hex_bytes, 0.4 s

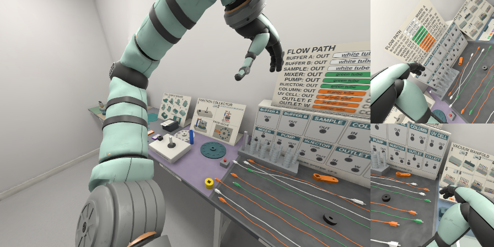R 505 385 4, -25 88 40, 85 0 53, 81, tips 12 -31 89, 18 110 89, 3 111 91. L 158 47 287, 1 100 -1, -85 0 -53, 81, tips 13 31 89, 18 -110 90, 3 -111 91. Base. Head 58 24. Camera 1428, -4 45 89, 100 8 0

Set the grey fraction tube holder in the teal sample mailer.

80080080080080080000080080080080080080080080080088664EBEC8009467FD000800800800800800800800800800800800800800800
